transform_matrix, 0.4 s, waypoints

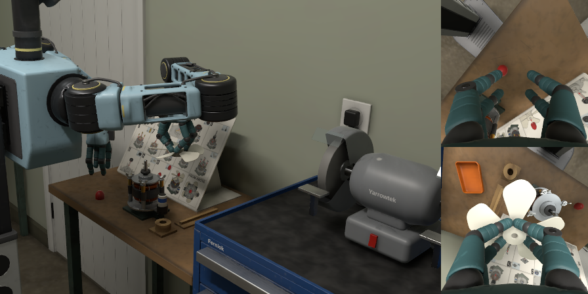R 406 -120 207, 1 -1 -100, -45 89 -1, 0, tips 19 -10 127, 19 5 126, -19 22 131, -19 -21 131. L 314 140 90, 0 0 -100, 71 71 0, 38, tips 19 27 131, 19 -27 132, -19 -27 132, -19 27 131. Base. Camera -509 -1252 705, 66 68 -32, 73 -68 3
right matrix: -0.894 -0.447 0.009 0.406 -0.447 0.894 -0.008 -0.120 -0.004 -0.011 -1.000 0.207; gripper: 0.000; thumb: 0.019 -0.010 0.127; index: 0.019 0.005 0.126; middle: -0.019 0.022 0.131; ring: -0.019 -0.021 0.131
left matrix: -0.706 0.708 0.001 0.314 0.708 0.706 0.002 0.140 0.001 0.001 -1.000 0.090; gripper: 0.038; thumb: 0.019 0.027 0.131; index: 0.019 -0.027 0.132; middle: -0.019 -0.027 0.132; ring: -0.019 0.027 0.131
base: 0.000 0.000 0.000

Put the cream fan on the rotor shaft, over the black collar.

right matrix: -0.894 -0.448 0.003 0.356 -0.448 0.894 -0.002 -0.056 -0.002 -0.003 -1.000 0.198; thumb: 0.019 -0.009 0.127; index: 0.019 0.001 0.124; middle: -0.019 0.000 0.122; ring: -0.019 0.002 0.122
left matrix: -0.706 0.708 0.001 0.314 0.708 0.706 0.001 0.140 0.000 0.002 -1.000 0.090; ring: -0.019 0.027 0.132
